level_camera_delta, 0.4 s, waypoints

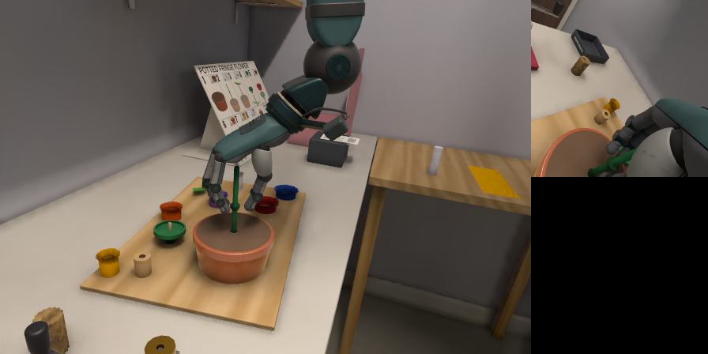R -25 232 470, -3 100 5, -99 -2 -12, 21, tips 15 29 124, 24 65 125, 6 65 125. Camera 1130, 3 37 93, 100 -7 0

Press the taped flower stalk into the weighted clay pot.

R500490501494509497501t500499500i500501500m500500500
